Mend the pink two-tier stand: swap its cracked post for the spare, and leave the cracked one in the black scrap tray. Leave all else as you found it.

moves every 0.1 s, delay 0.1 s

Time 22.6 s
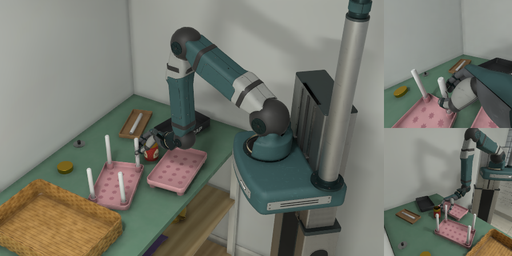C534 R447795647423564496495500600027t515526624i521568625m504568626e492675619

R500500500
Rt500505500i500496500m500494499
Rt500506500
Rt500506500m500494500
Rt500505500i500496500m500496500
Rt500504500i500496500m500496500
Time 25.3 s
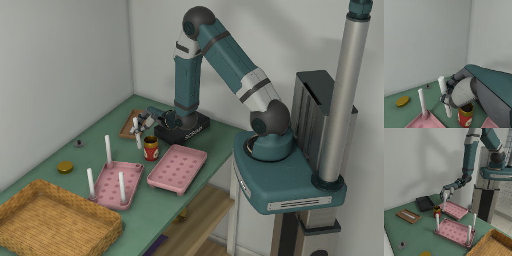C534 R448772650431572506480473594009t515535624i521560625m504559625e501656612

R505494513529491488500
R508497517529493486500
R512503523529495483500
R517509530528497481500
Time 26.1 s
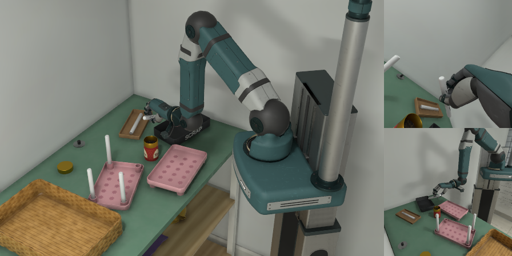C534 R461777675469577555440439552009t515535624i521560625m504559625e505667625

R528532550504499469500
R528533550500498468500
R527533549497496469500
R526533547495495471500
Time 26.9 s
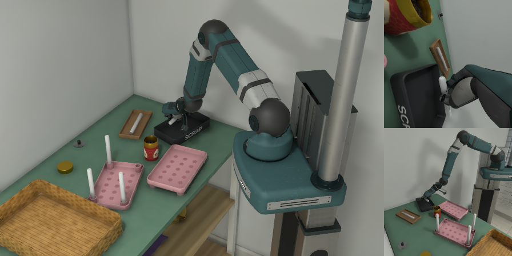C534 R482802711524580554409499542009t515535624i521560625m504559625e514679638

hold
R500500500500500500500
hold
hold
R500511500501498498500
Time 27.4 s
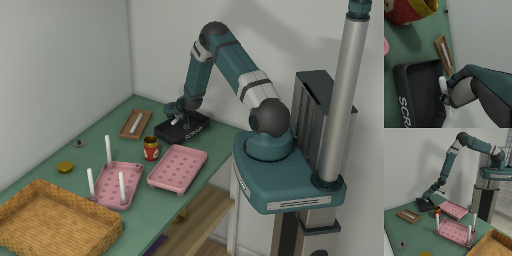C534 R483803711525580554409500542009t515535624i521560625m504559625e514679638

R501523499502497497500
R501528499501497497500i500490496m500495499
R500524499
R500518499
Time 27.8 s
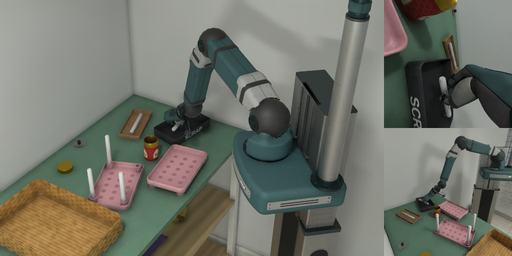C534 R483813711526579556408503539009t515535624i521560625m504559626e513687641

R499512500
R500507500
R500504500
hold
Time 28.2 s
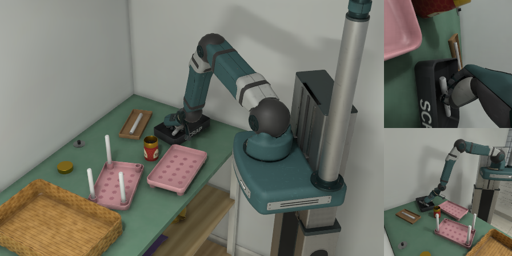C534 R483816711526578556408503539009t515535624i521560625m504559626e513691641

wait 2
Rt501507498i500495498m500497499
Rt500499500i500499500m500499500
Rt500498500i500502500m500502500
Rt500496500i500504500m500505500
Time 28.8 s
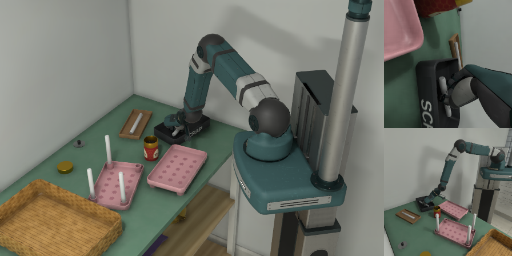C534 R483816711526578556408503539012t515533625i521560625m504560626e513691641

Rt500490500i500511500m500509500
Rt500490500i500513500m500511500
Rt500493500m500507500
Ri500507500
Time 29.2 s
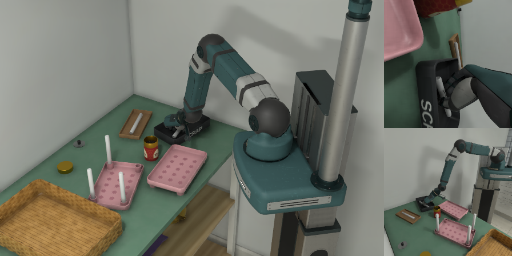C534 R483816711526578556408503539033t515524625i521572625m504570626e513691641

hold
hold
Ri499500500
Ri500499500
R500494500i500498501
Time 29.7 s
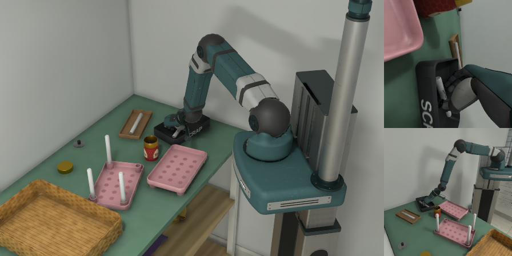C534 R483816711526578556408503539035t515523625i521575625m504571626e513691641

R500481500i500496501
R500473500i500496500
R500472500
R500479500
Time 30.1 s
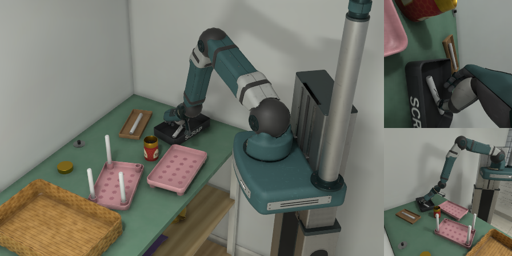C534 R483807711526578556408503539033t515523625i521571626m504571626e514683640

R500487500
hold
hold
R500500501
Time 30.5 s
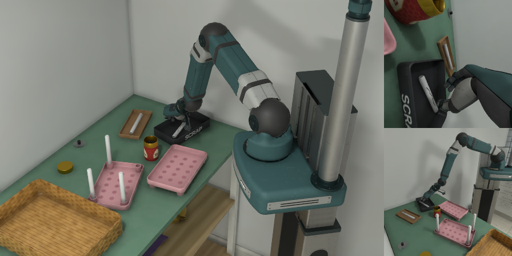C534 R483804711526579556408503539033t515523625i521570625m504571626e514680639

hold
hold
Rt500499500i500502500m500499499
Rt500492501i499510502m500491494
Rt500479502i497520502m501478478
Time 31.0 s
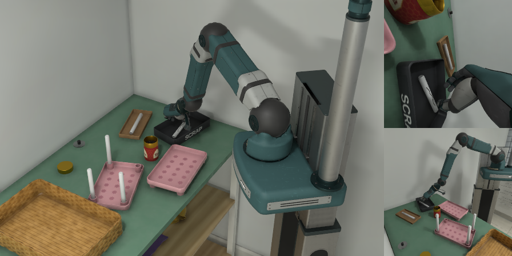C534 R483804711526579556408503539035t515521625i521573626m504568624e514680639

Rt500474500i495529499m502474459
Rt500473497i495525496m501482460
Ri498515496m501496474
Ri499506498m501500488
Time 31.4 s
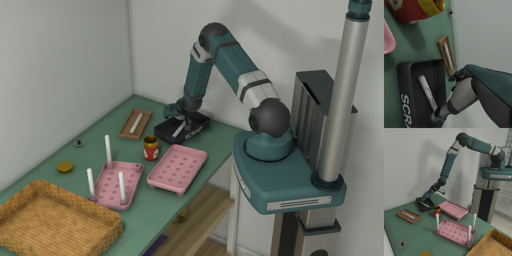C534 R483804711526579556408503539067t515492624i516603624m506543580e514680639

hold
Rm500499497
hold
Rm500500499
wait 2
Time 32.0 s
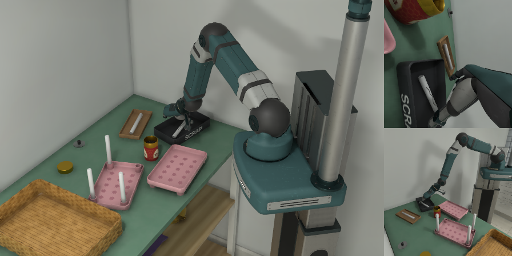C534 R483804711526579556408503539071t515488623i516606624m506543575e514680639

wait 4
R488497504501498500500t500510502i499490502
R474495509502495499500t500516502i499483502
R461495513503493499500t500515501i500484501
R453496515503492499500t500511500i500489500
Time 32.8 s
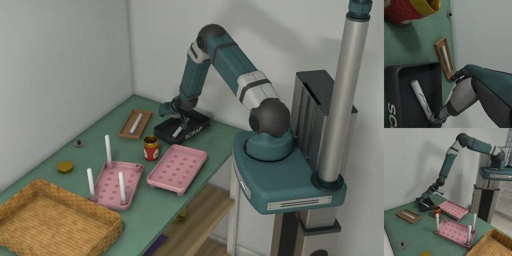C534 R474802714523577560406503533050t515502625i515590626m506543574e511682638

R447499516502492500500t500509499i500490499
R445503516502493501500t500512500i500489500
R446508515501495501500t500512500i500488500
R449511513500496502500t500511500i500488500
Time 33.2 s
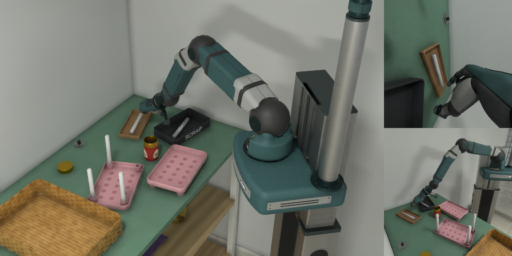C534 R452804722518575563403502524031t515514625i515578625m506543574e503694637

R459511510499498502500t500509500i500490500
R470510506499499502500t500509500i500495500
R482506503t500499500
R491503500t501505499i501492499m500500499
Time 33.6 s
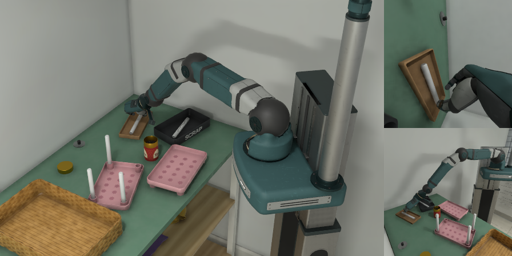C534 R439808725515577562402501522018t515524625i515569625m506543574e500707636

R496501500500500501500t500502499i500497499m500500499
Rt501509498i501493498m500500498
Rt500501500i500501500m500500501
Rt500504499i500496499m500500499
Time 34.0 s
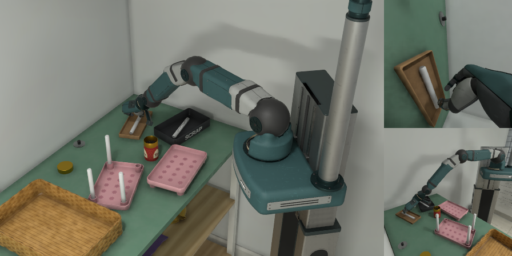C534 R438808725514577562402500522010t516528623i516563624m506543573e499708635

R501501499t501507498i501492498m500500497
R501510499t500500501i500501501m500500501
R501518499t499496502i499507502
R501520500m500500502
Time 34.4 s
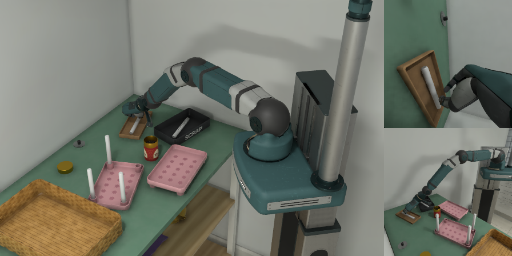C534 R438813725514577562402500522011t515528624i516565625m506543574e499711635

R500516500m500500501
R500511499t500499500
R500508499
R500505500
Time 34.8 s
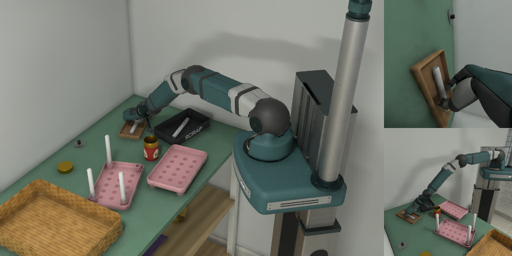C534 R438817725514577562402500522014t515526625i515567626m507543574e500716635

R500504500
hold
hold
Rt500506500i500495500
hold
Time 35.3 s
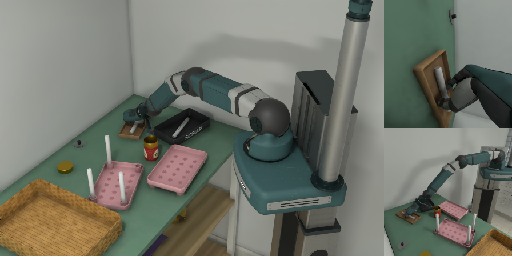C534 R438818725514577563402500522014t515526624i515567626m507543574e500717635

Ri501494500
Rt501505500i501493500
Rt501505500i501493500
Rt501505500i501492499
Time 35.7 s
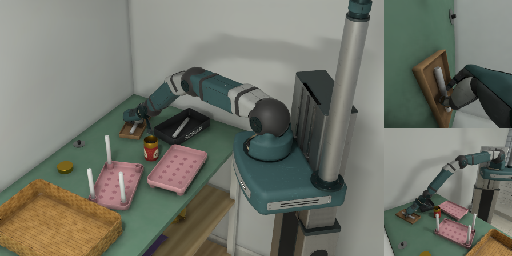C534 R438817725514577563402500522005t515533625i515563626m507543574e500717635

Rt500501500i501494499
R501502500t501506498i502490497m500500499
Rt501512496i502485495m500500497
Rt502517494i503482493
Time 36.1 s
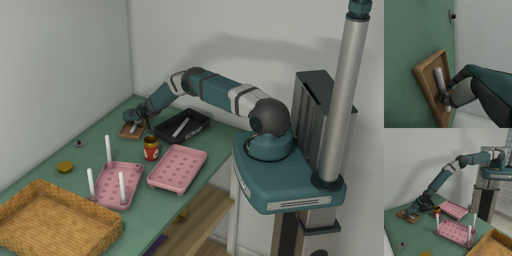C534 R438817725514577563402500522003t515534625i515560626m507543574e500718635

Rm500500497
Rt502517494i503482493m500500497
Ri503482494m500500497
Rm500500497
hold
R501500500m500500497
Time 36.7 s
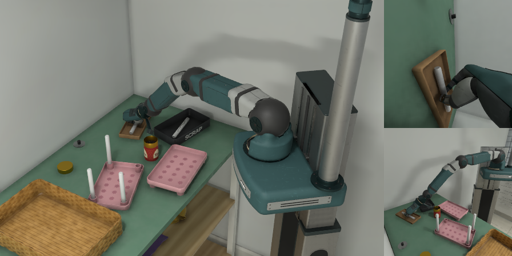C534 R438817725514577563402500522002t515535624i515560626m507544568e500717635

R501492500
R500480499500501501500t501514495i503484494m500500497
R498467494501504507500t501509497i502489496m500500497
R496460487501507515500t501508498i502491497
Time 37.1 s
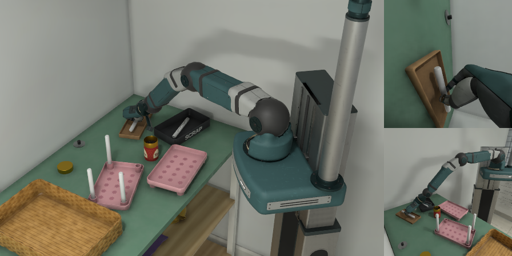C534 R438810724512577563403496524002t515534624i516559626m507544565e499709635

R495460480501509523500t501510497i501491497m500501498
R495465475501510528500t501512497i501489497
R495470471499510531500t501513496i501488496
R496473468495509532500t501515495i502486495
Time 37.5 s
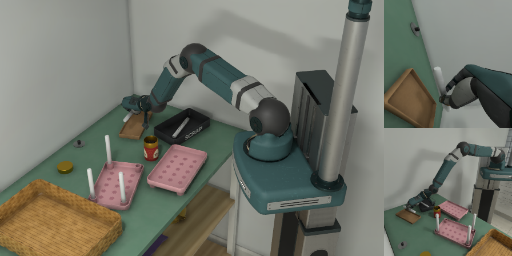C534 R435795714491577563416461537003t515534625i515560626m507545563e498693632

R499477463491508531500t502516495i503484494
R501481459488506530500t502517494i503483494
R504486455484506528500
R506490453480505526500
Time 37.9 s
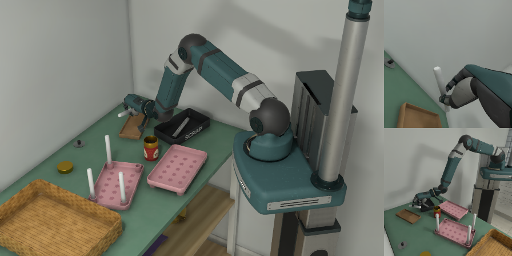C534 R435786694461578549446437556002t515535624i516559626m507545563e497683629

R509495452477505524500
R510499453475506521500
R512502454473506519500
R514503455472507517500
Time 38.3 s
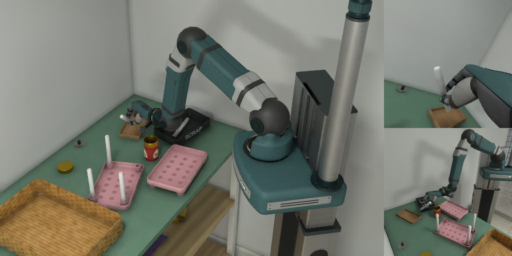C534 R439785674441576526469449581002t515535624i516559626m507545563e496676624

R515505455471508515500
R516507456470509514500
R516508456470510513500
R515509458472510511500
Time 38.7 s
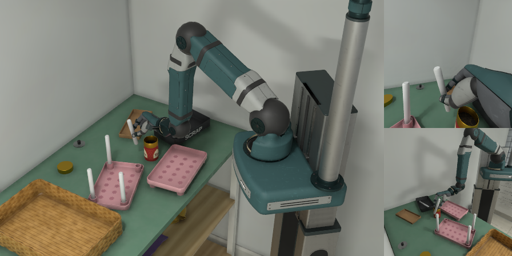C534 R445787658429570506486478597002t515535624i516559626m507545563e496671620

R511514468479507507500
R506519479487505504500
R503516489493502502500t502514496i503485495
R501508496497501501500t501509498i501489497
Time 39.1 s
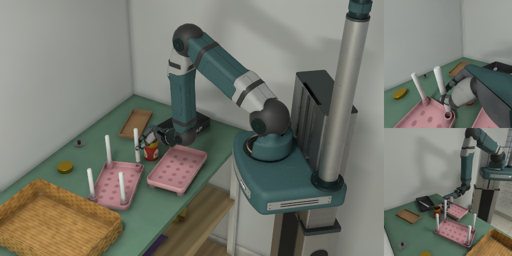C534 R448793648424565497495499600002t515535624i516559626m507545563e493674619

R500502499499500500500t501508498i501491498
Ri500491497
hold
R500500500
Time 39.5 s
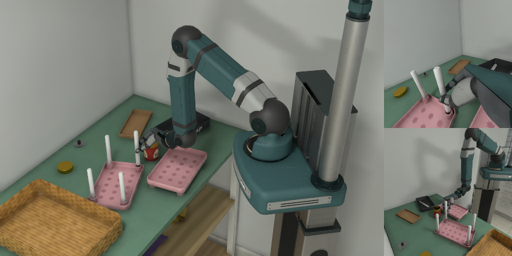C534 R448794647424564496495500600003t515534625i515559626m507545563e493674619

hold
R500502500
R499504500
R499505500
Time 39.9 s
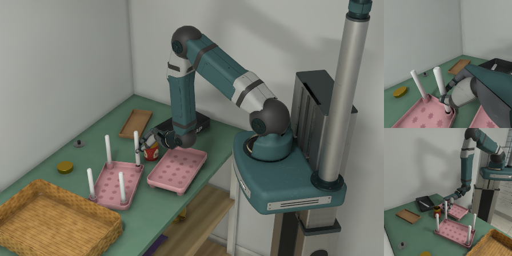C534 R447795647424564496495500600003t515534625i515560626m507545563e492675619

R500506500
R500506500
R500505500
hold
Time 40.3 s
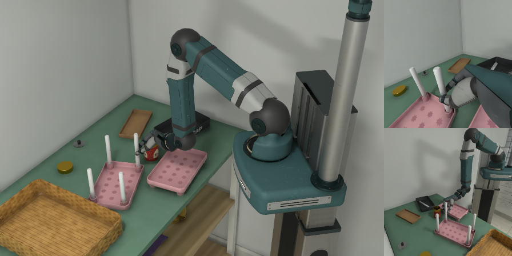C534 R447797647424565496495500600003t515534625i515560626m507545563e492677620

hold
hold
R500503500
R500506500
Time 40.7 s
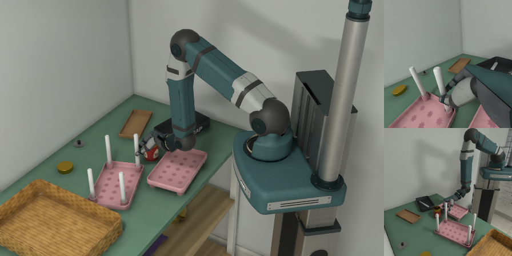C534 R447797647424564496495500600003t515534625i515560626m507545563e491678620

R500508500
R500509500
R500508500
R501506499
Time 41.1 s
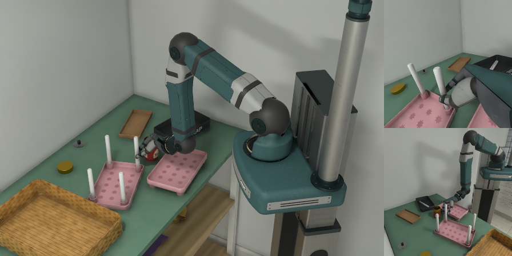C534 R447801647424564496495500600003t515534625i515560626m507545563e490681621

R501503500
R500501500
hold
hold
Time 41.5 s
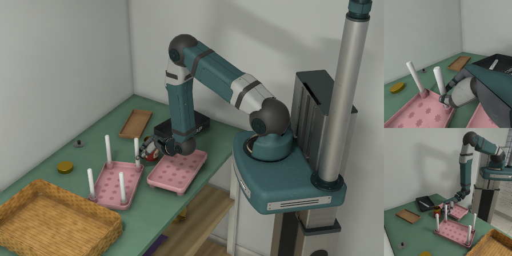C534 R447802647424564496495500600003t515534625i515560626m507545563e490682621

Rt501507498i501494498
Rt500502499i500498499
Rt500499500i500501500
Rt500497500i500503500
Rt500495500i499505500
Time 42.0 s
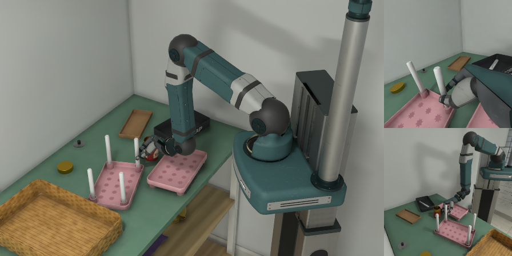C534 R447802647424564496495500600005t515533625i515561626m507545563e490682621

Rt500484499i499516499m500501503
Rt500487499i500513499m500499504
Rt500491500i500508500m500499508
Rm499499508
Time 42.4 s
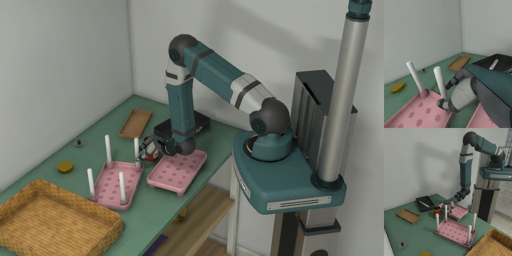C534 R447802647424564496495500600025t515519624i515575625m507544567e490682621

hold
Rt500501500i500499500m500500504
Rm500500502
R501499500
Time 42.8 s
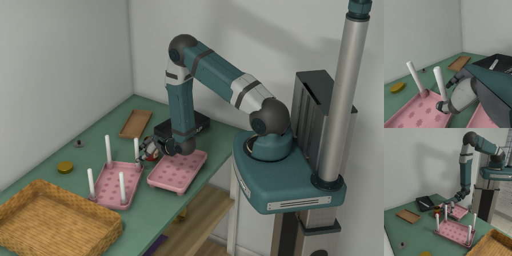C534 R447802647424564496495500600025t515519624i515575626m506543574e490682621

R506495500500501500500
R512490500500502500500
R516483501500503500500
R518479501500503500500
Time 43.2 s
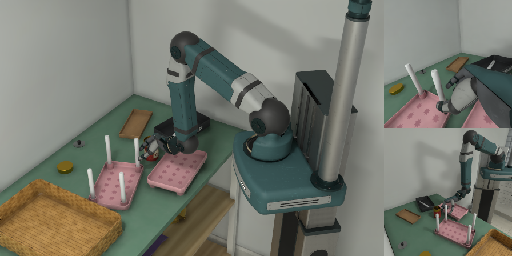C534 R453796647424564498498500600025t515519624i515575626m506543574e493678621

R515479500500503500500
R512482500
R507488500
R503494500
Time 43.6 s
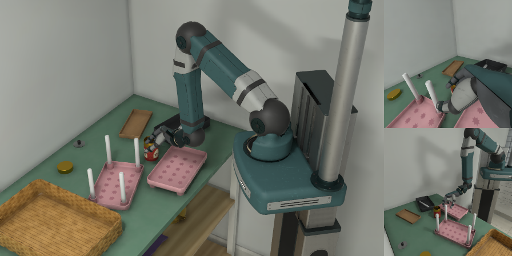C534 R457790647424565500500500600025t515519624i515575626m506543574e497671621

hold
R500500500
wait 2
Rt500499500i500501500m500500501
Rt500492501i501509501m500501511
